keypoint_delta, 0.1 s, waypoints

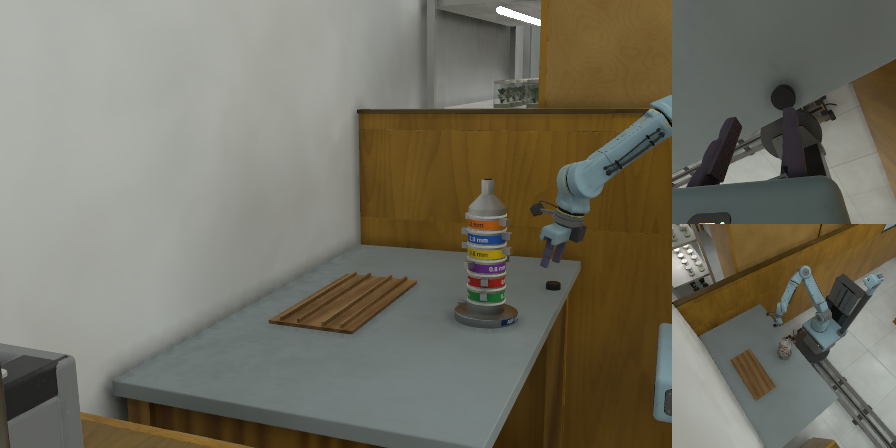R 506 430 1716, -20 96 19, 68 0 73, 46. Base. Camera 505, 0 19 98, 100 2 0

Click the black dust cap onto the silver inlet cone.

R508527511503502499505502497 B500501500
